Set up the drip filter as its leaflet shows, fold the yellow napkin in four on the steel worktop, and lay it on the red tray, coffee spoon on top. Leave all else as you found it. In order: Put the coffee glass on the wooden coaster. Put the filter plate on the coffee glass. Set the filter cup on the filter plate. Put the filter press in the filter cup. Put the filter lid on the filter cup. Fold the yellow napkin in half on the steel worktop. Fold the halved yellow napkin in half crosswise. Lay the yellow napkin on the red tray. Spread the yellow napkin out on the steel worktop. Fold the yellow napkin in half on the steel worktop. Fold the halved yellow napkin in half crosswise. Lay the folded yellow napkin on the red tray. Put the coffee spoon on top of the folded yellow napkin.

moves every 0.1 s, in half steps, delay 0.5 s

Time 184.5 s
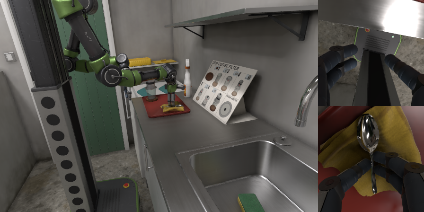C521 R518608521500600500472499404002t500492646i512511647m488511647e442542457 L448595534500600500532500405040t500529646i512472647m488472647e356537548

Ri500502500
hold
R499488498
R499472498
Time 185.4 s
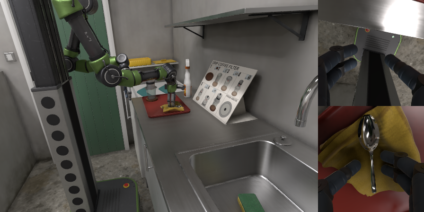C521 R518607521500600500472500404028t500477646i512522647m488522646e442542457 L448595534500600500532500405040t500529646i512472647m488472647e356537548

R462436399
R454462380500506500500
R451478373500506500500
R451488373500506500500
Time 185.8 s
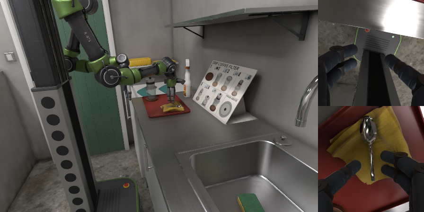C521 R518595520500600500471500404028t500476646i512522647m488522646e439543455 L448595534500600500532500405040t500529646i512472647m488472647e356537548

R453492377498506501500
R457494392
R467494416498504501500
R479496444
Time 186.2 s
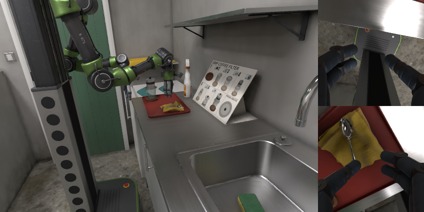C521 R513585506501600500468500405029t500476646i512522647m488522646e432546449 L448595534500600500532500405040t500529646i512472647m488472647e356537548

R488498470
hold
R496498495
hold
